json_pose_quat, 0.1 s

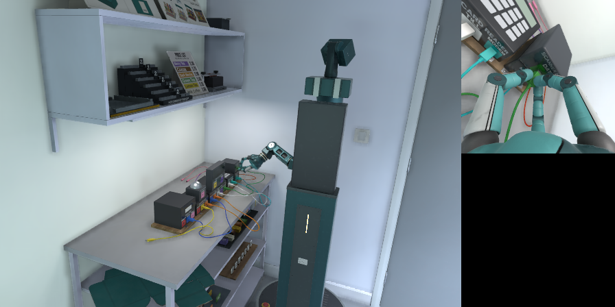R 229 509 958, 5 87 -48, 89 18 42, 8, tips 0 -19 152, 0 0 144, -15 9 151. Base. Camera -1652 -196 1671, 88 37 -30, 39 -92 4
{"arm": {"position": [0.229, 0.509, 0.958], "rotation": [0.247, -0.463, -0.726, -0.444], "gripper": 0.008, "thumb": [0.000, -0.019, 0.152], "index": [0.000, 0.000, 0.144], "middle": [-0.015, 0.009, 0.151]}, "base": [0.000, 0.000, 0.000]}

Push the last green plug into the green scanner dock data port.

{"arm": {"position": [0.229, 0.498, 0.953], "rotation": [0.277, -0.432, -0.704, -0.492], "gripper": 0.007, "thumb": [0.000, -0.019, 0.151], "index": [-0.001, 0.000, 0.143], "middle": [-0.014, 0.009, 0.151]}}
